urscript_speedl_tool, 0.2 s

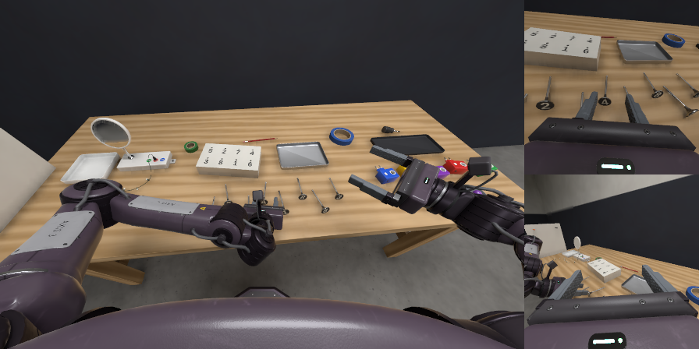R 244 304 277, -74 7 67, 67 -5 74, 110. L 13 500 297, 12 52 84, 99 -4 -12, 50. Camera 570, 0 78 63, 100 0 0

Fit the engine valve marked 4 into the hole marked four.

speedl(in_tool([0.000, 0.000, 0.000, 0.00, 0.00, 0.00]), a=5) # right
rq_move(0) # right
speedl(in_tool([-0.010, -0.046, 0.024, 0.14, 0.19, 0.08]), a=5) # left
rq_move(138) # left
